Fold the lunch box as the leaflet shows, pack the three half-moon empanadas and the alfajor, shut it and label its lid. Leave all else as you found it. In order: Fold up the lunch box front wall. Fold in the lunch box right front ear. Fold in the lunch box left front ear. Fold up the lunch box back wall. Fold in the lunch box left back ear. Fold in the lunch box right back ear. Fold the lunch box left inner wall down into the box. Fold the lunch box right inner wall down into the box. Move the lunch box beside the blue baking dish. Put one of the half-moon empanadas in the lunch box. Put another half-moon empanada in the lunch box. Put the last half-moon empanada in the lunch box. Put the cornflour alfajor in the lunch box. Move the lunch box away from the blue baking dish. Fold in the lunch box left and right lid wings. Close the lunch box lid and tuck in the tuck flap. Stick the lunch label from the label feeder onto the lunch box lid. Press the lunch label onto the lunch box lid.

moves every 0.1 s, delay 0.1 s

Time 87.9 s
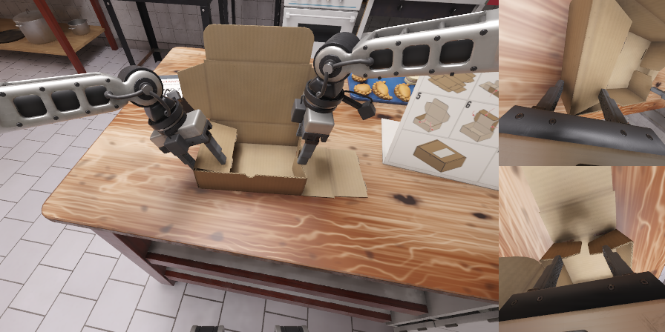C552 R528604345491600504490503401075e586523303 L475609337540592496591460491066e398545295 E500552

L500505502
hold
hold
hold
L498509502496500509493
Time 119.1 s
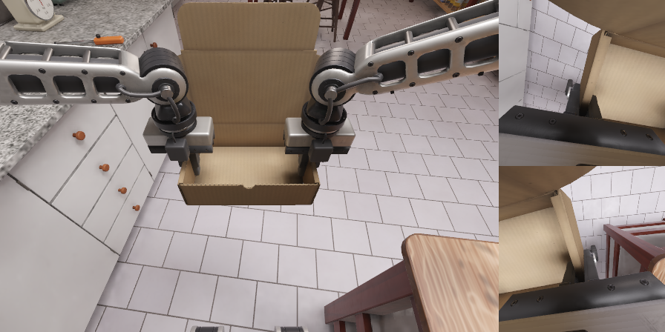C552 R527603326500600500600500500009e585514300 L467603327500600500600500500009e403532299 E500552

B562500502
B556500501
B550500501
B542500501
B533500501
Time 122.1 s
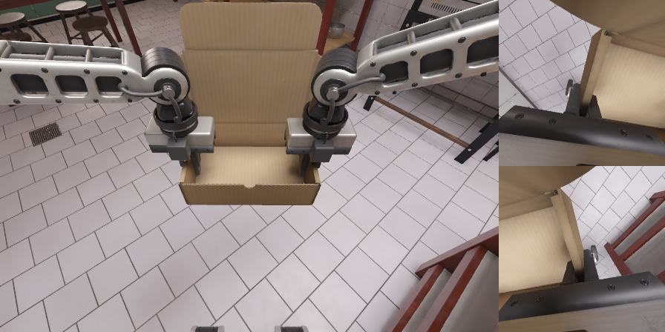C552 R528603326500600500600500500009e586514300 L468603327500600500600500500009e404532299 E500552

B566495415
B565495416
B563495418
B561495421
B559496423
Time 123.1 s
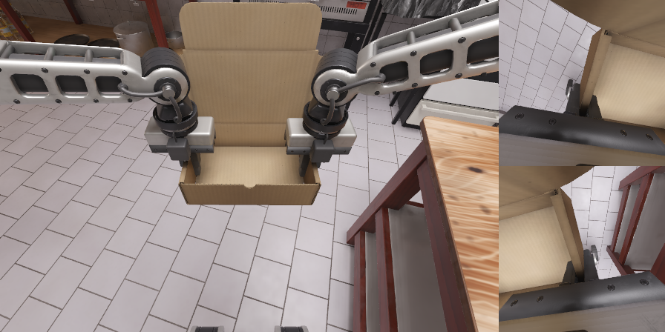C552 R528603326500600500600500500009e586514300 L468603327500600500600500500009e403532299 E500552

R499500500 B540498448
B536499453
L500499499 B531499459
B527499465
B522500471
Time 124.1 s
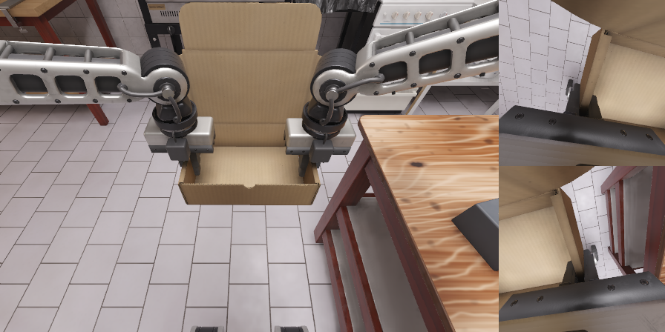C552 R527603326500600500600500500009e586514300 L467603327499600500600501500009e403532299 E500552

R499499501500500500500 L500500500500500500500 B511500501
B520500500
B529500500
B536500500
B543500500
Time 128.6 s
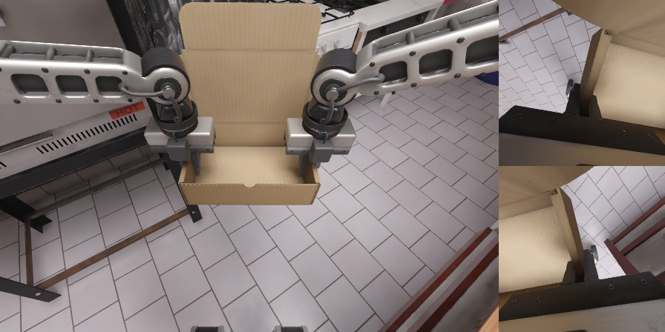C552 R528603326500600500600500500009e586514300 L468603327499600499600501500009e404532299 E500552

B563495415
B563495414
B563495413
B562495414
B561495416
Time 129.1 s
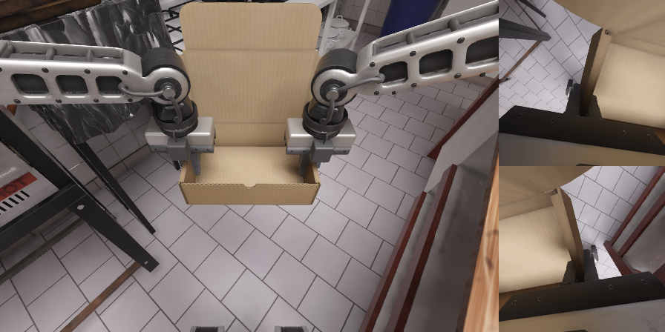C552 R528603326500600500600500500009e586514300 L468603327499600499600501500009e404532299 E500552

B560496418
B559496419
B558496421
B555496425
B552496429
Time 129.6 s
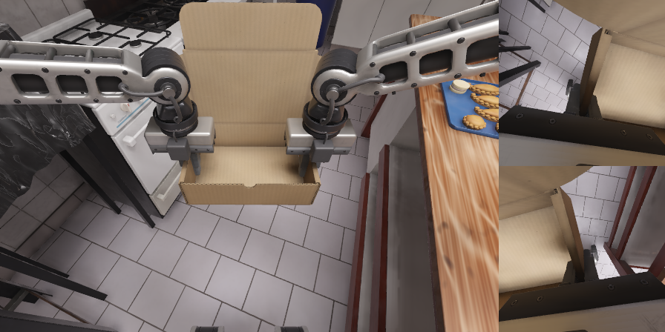C552 R528603326500600500600500500009e586514300 L468603327499600499600501500009e404532299 E500552

B549497432
B547498436
B543498441
B540498446
B536498452
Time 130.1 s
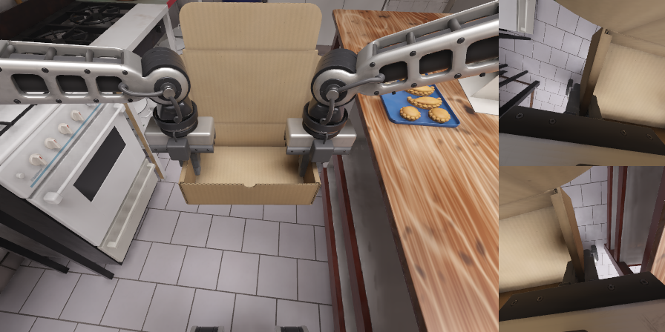C552 R528603326500600499600500500009e586514300 L468603327499600499600501500009e404532299 E500552

B531499458
R499499500 B527499463
L500499499 B522499469
B518500475
B513500482
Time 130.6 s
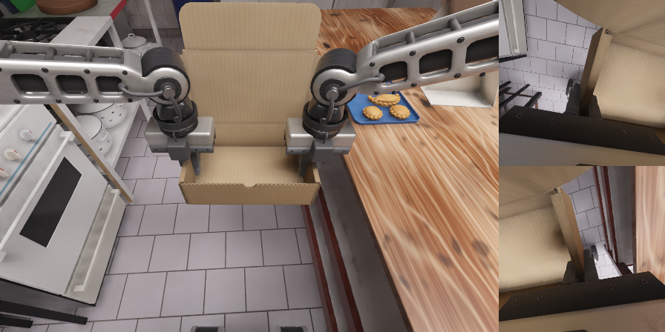C552 R528603326500600500600500500009e586514300 L467603327499600499600501500009e403532299 E500552

R498499500 L499500499 B508500489
B504500495
hold
hold
hold
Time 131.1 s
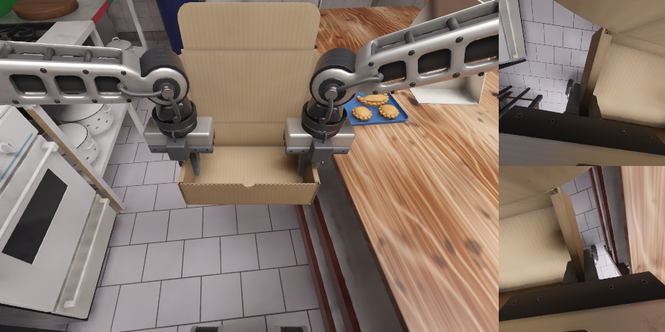C552 R527603326500600500600500500009e586514300 L467603327499600499600501500009e403532299 E500552

hold
R500500500 L500500500
B504500501
B512500502
B522500503
B531500505
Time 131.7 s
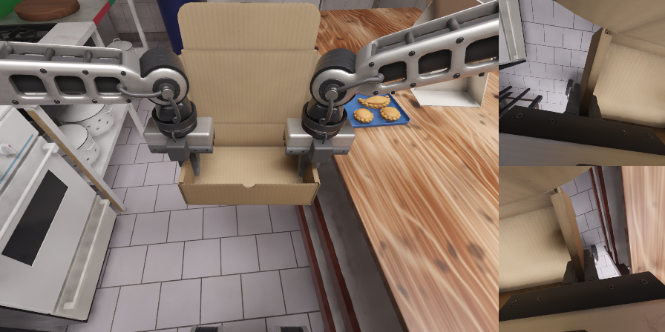C552 R527603326500600500600500500009e586514300 L467603327500600500600500500009e403532298 E500552

B539500506
B547500508
B554501509
B559501510
B563501510
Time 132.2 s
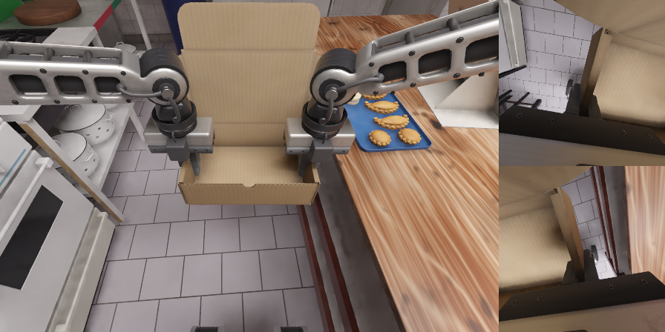C552 R527603326500600500600500500009e586514297 L467603327500600500600500500009e403532296 E500552

B567500511
B570500511
B570501511
B570501511
B568501511
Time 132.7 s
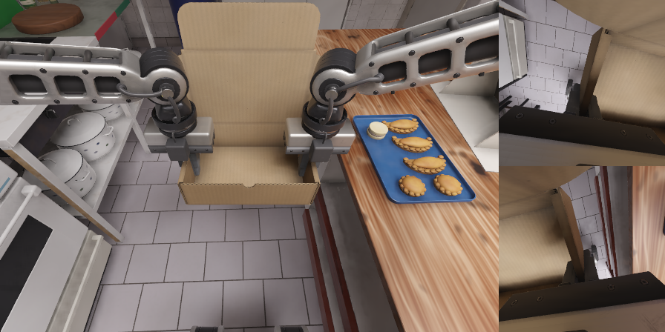C552 R527603326500600500600500500009e586514296 L467603327500600499600500500009e403532295 E500552

B565501511
B561501510
B556500509
B549500508
B542500507
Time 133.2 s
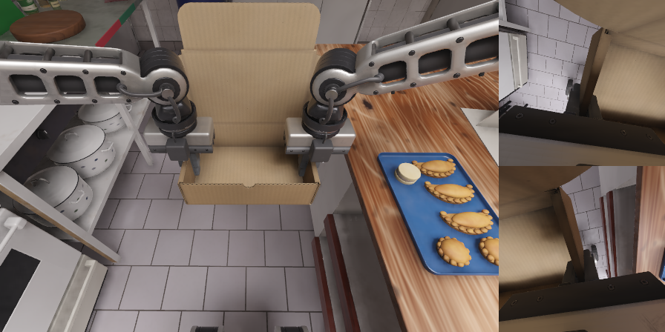C552 R527603326500600499600500500009e586514297 L467603327500600499600500500009e403532296 E500552

B534500506
B525500504
B516500503
hold
B501500497
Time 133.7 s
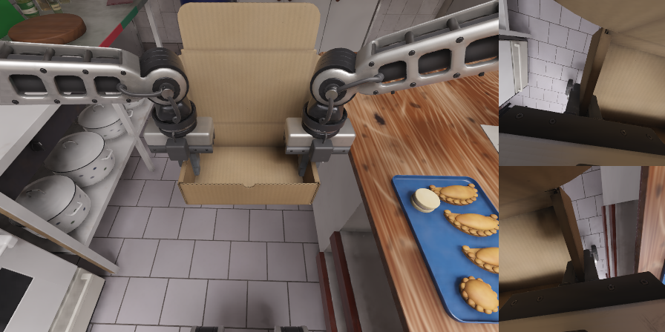C552 R527603326500600499600500500009e586514300 L467603327500600499600500500009e403532298 E500552

B499500491
B500500484
B501500477
B501500470
R501500500 L501500500 B500500464
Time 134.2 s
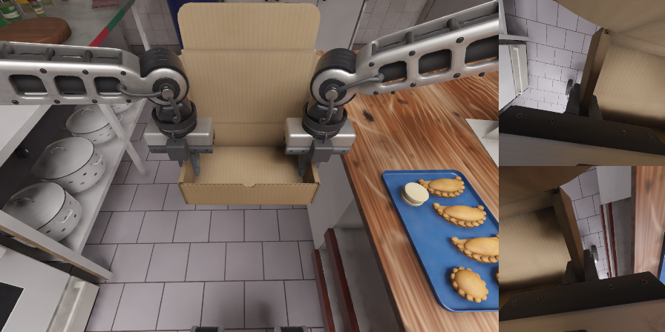C552 R527603326500600500600500500009e585514301 L467603327500600500600500500009e402532298 E500552

B500500458
B500500451
B500500446
B500500441
B500500436
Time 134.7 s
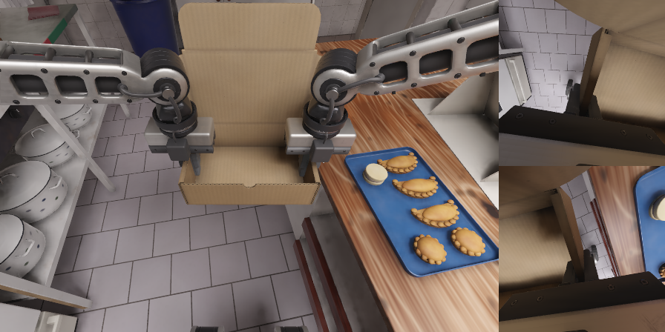C552 R528603326500600500600500500009e584514302 L467603327500600500600500500009e402532297 E500552

B500500431
L501499500 B500500427
B500500424
R501499500 B500500421
B500500419
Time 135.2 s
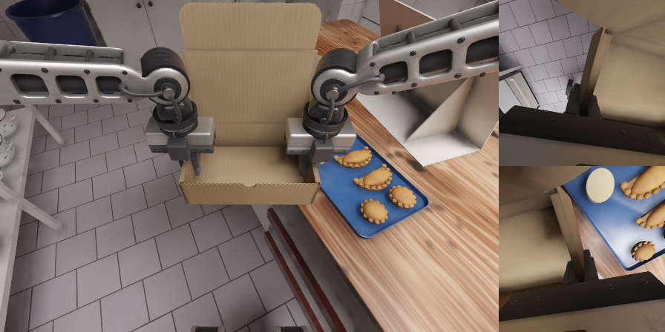C552 R528603326500600500600500500009e584514303 L468603327499600499600501500009e401532296 E500552

B500500417
L500500500 B500500415
B500500414
B500500415
B500500415
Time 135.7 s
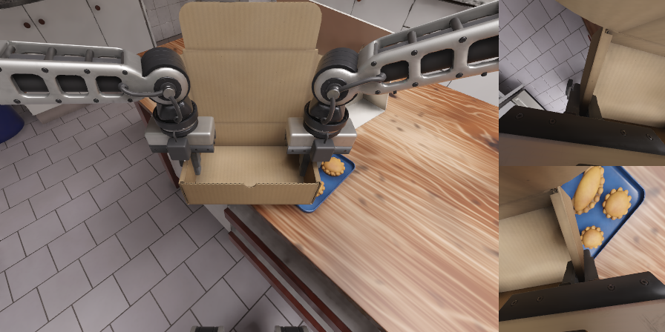C552 R528603326500600500600500500009e584514303 L468603327500600499600500500009e401532296 E500552

B500500416
B500500418
B500500420
B500500422
B500500426
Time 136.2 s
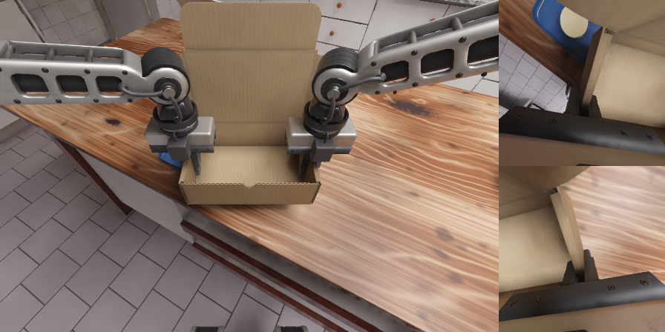C552 R528603326500600500600500500009e584514303 L468603327500600499600500500009e401532296 E500552

B500500430
R499500500 B500500434
B500500438
B500500443
L500500500 B500500449
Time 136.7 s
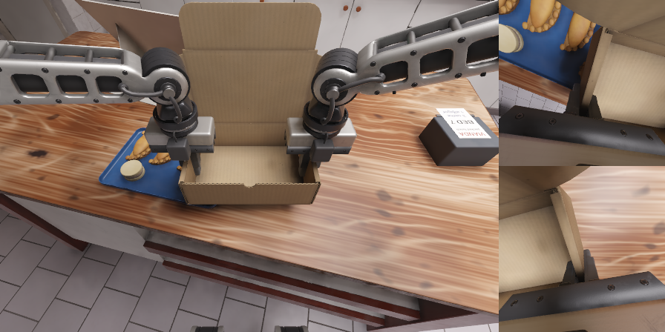C552 R528603326500600500600500500009e584514302 L468603327499600499600501500009e402532297 E500552

B500500455
B500500461
L499500500 B500500468
R499500500 B500500475
B500500481
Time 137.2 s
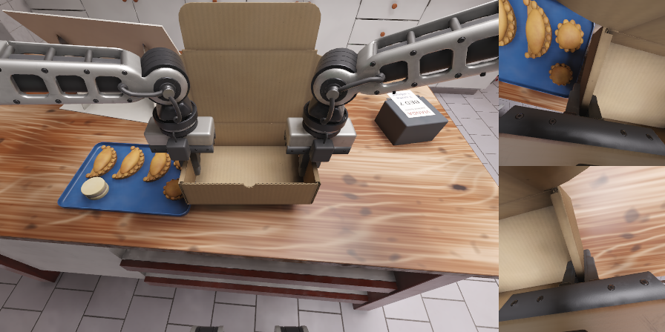C552 R528603326500600500600500500009e585514301 L467603327500600500600500500009e402532298 E500552

B500500488
B500500494
hold
hold
R507504500 L507504500
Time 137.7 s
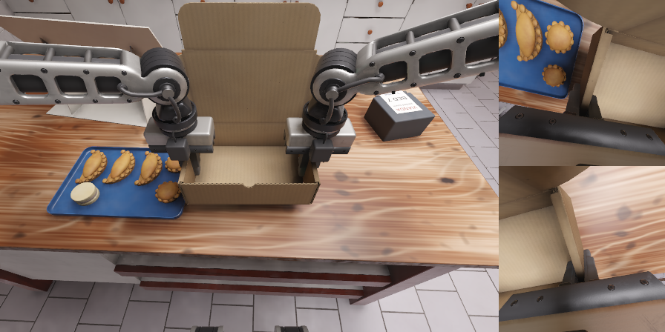C552 R528603326500600500600500500009e586514300 L467603327500600500600500500009e403532299 E500552

R514510501 L514510501
R518517501 L518517501
R517522502e512517497 L518522501
R513524501e511523498 L513524501
R508523501e505518500 L508523501
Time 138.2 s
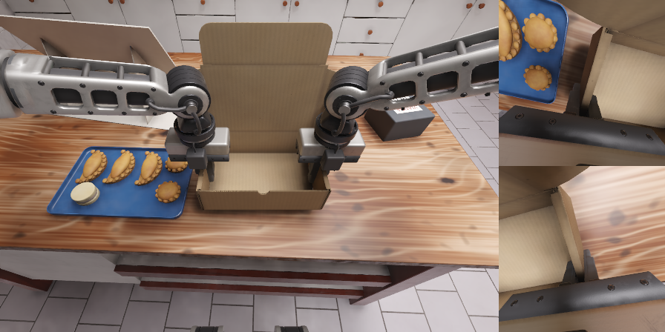C552 R535611327500600499600500500009e591519299 L475611328499600499600501500009e409536302 E500552

R504517500 L504517500
R501511500 L501511500
R500505500 L500506500
R500503500 L500503500
hold
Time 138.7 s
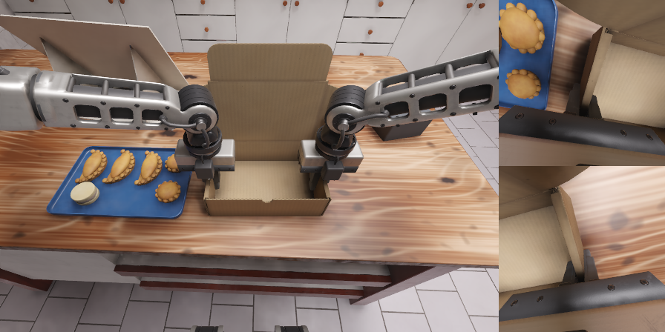C552 R536617327500600500600500500009e591525299 L476618328500600500600500500009e412540303 E500552

hold
R500501500500500500519 L500501500500500500519
hold
hold
hold
R500487500 L500486500
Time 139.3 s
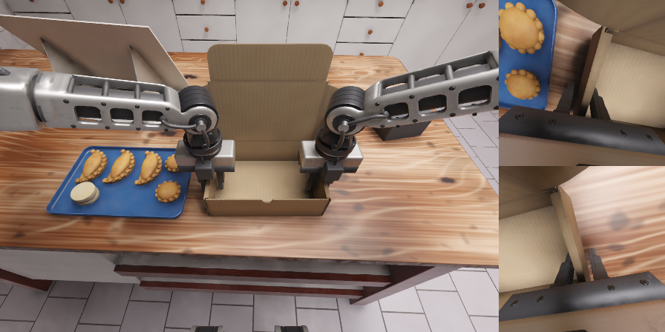C552 R536618327500600500600500500028e591525299 L476618328500600500600500500028e412540303 E500552

R500464500 L500463500
R505450501 L494450501
R515451501 L484453502
R529463503 L469467505
R545479504e530492472 L454484508
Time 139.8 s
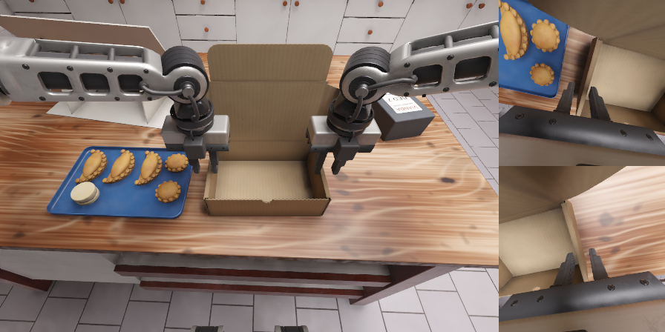C552 R539600327500600500600500500028e597516294 L473601328500600500600500500028e408532302 E500552

R555489505e531497469 L446495512
R558492505 L444497515
R544494504 L445495519500500500519
R522497501 L446493522
L458497518e488497488
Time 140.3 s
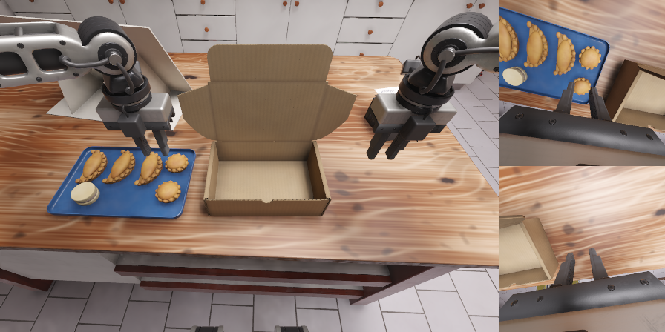C552 R565593329499600500600501500028e612516279 L446595335500600500600500500028e391530290 E500552

L479504509
L496507502
hold
hold
hold
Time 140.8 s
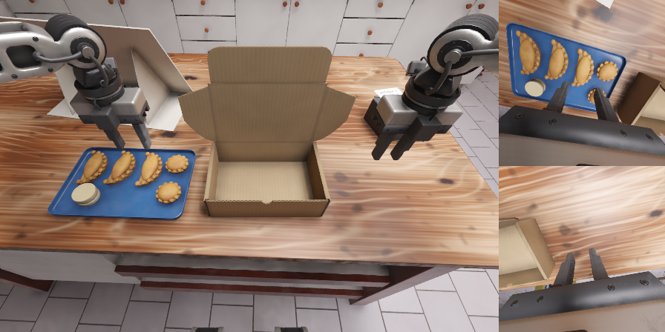C552 R566594329500600500600500500028e612516278 L435597340500600500600500500047e387530286 E500552

hold
hold
L501499500
hold
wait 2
L500517503500499500500
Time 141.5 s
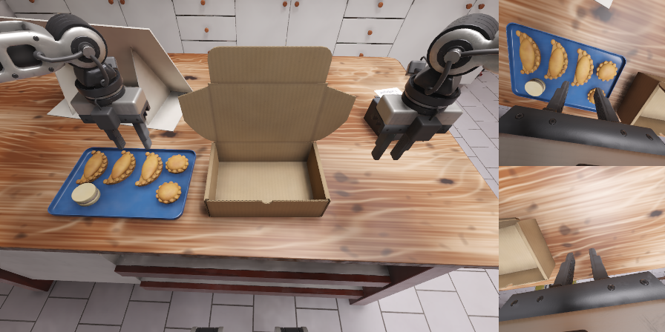C552 R566593329500600500600500500028e612516278 L435597340500600500600500500047e388530287 E500552

L500535505
L500543504500499500500
L500540503500499500500
R500500500 L500532502
L500523501
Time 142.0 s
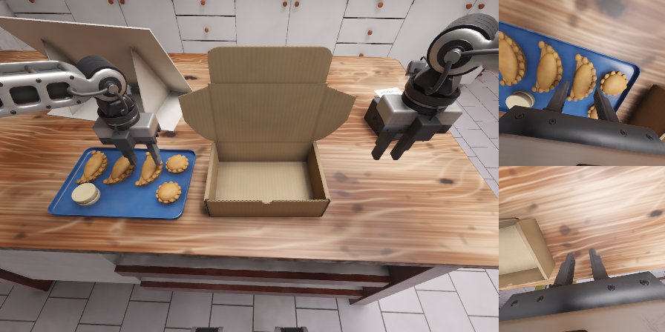C552 R566593329500600500600500500028e612516278 L435615341500600499600500502047e390537289 E500552

L500511500
hold
L500500500
hold
L500500500500500500497
hold
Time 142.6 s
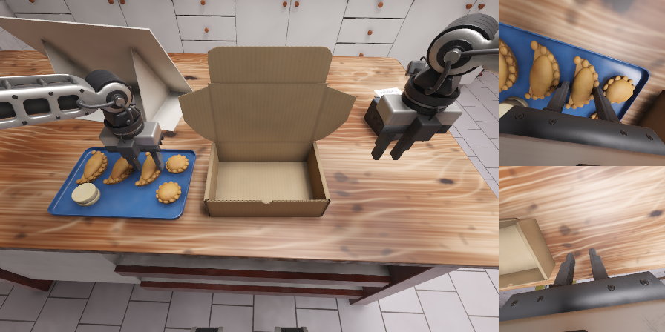C552 R566593329500600500600500500028e612516278 L435619342500600500600500502047e391540290 E500552

L500500500500500500497
hold
L500500500500500500497
hold
L500500500500500500497
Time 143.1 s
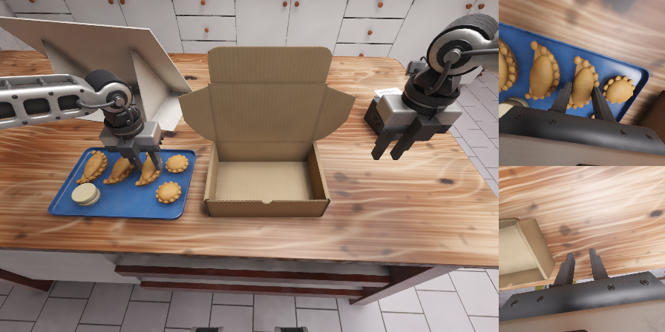C552 R566593329500600500600500500028e612516278 L435619342500600500600500502038e391540290 E500552

hold
L500500500500500500497
hold
L500500500500500500497
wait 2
L500493500
L500485500
L500474501
L502466499e496483498
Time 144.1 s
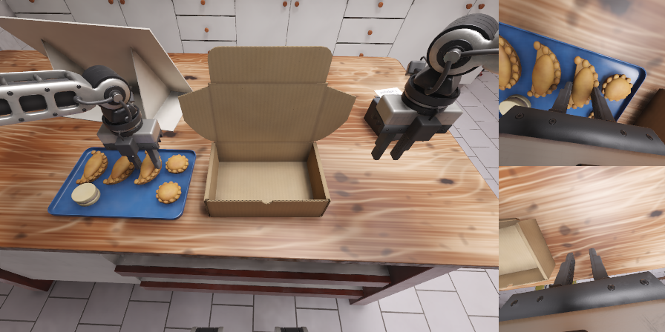C552 R566593329500600500600500500028e612516278 L435616342500600500600500502036e391539289 E500552

L510457492e495480497
L521453484e498480498
L538464481e509484508
L552481483500501500500e519490517
L559493490e532495526
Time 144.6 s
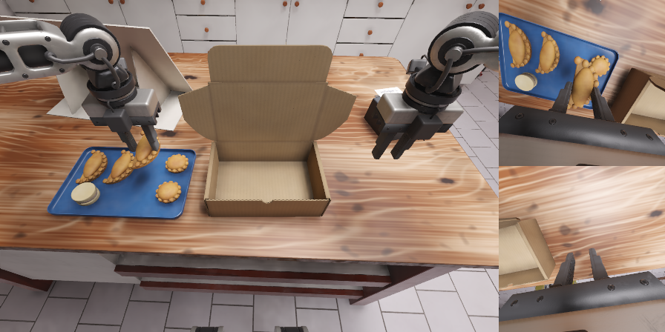C552 R566593329500600500600500500028e612516278 L444595336500600500600500502036e391529290 E500552

L562497497
L563500501
L562503503
L552516503500501499500
L538531502
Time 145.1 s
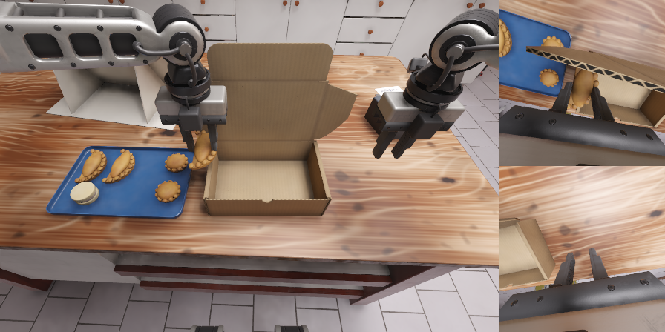C552 R566592329500600500600500500028e612516278 L477593334499600500600501501036e413527304 E500552

L520543501
L506545501
L499535500
L499522500
L500515500
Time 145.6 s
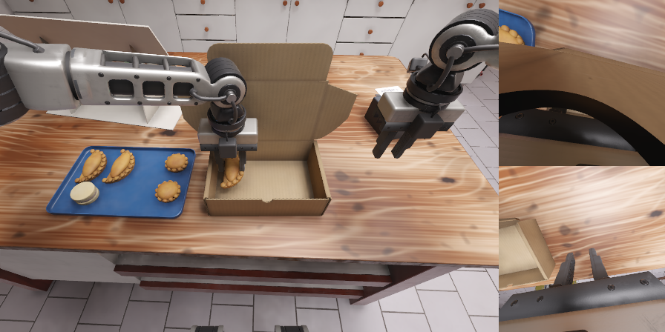C552 R566592329500600500600500500028e612516278 L487612335500600500600500500036e423538307 E500552

L500514500
L499509500
L499503500500500500505
hold
hold
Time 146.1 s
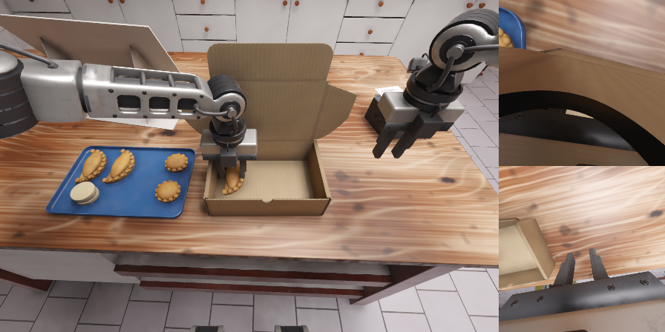C552 R566592329500600500600500500028e612516278 L487618335500600500600500500041e424541307 E500552

hold
L500476500
L498452500
L489446501
L476458501500501500500e477475493
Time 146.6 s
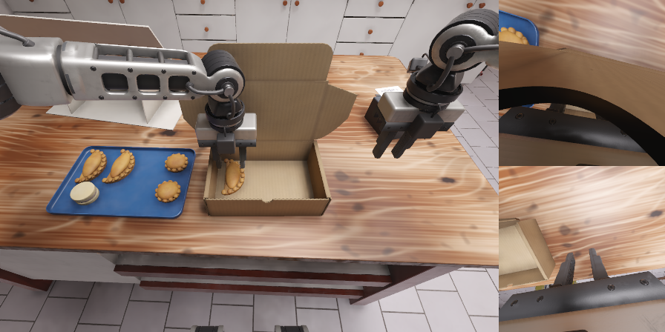C552 R566592329500600500600500500028e612516278 L486605335501600500600499500041e422536307 E500552

L460476503500502500500e468483488
L448492503499503500500
L441501503499503501500
L441500503500503501500
L441501503500503500500
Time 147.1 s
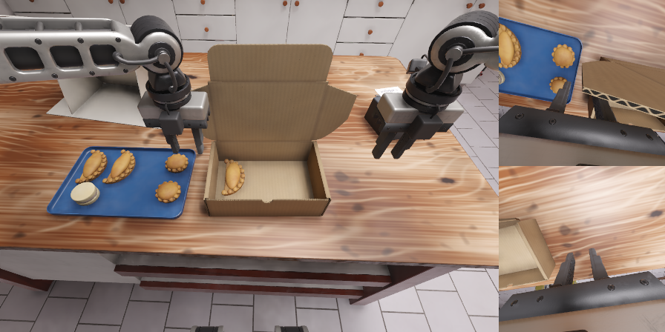C552 R566593329500600500600500500028e612516278 L462597336500600500600500496041e404529299 E500552

L441501503500503500500
L441500504500503501500
L442499505500504501519
L442498507500505500500e480497477
L445499508500506500500
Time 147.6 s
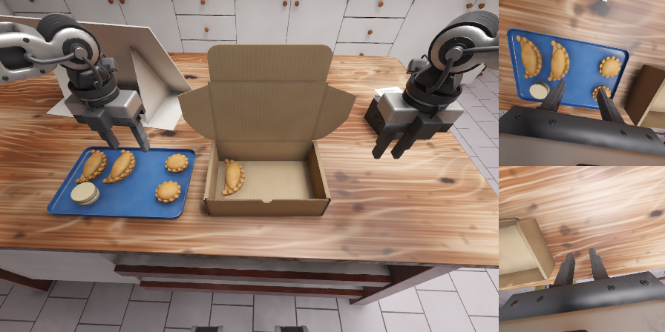C552 R566593329500600500600500500028e612516278 L430596338500600500599500489060e386530285 E500552

L466502505
L488507501
L500506501
hold
hold
